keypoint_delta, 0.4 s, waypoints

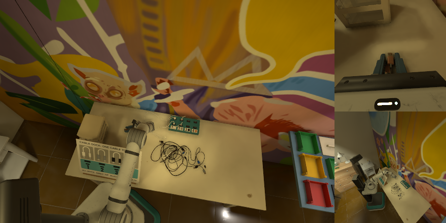R -232 1439 629, -81 57 14, 17 0 98, 22. Base. Camera 2194, 5 87 49, 100 -6 0

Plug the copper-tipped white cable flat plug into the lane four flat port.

R515499497501500500501500500 B500500500
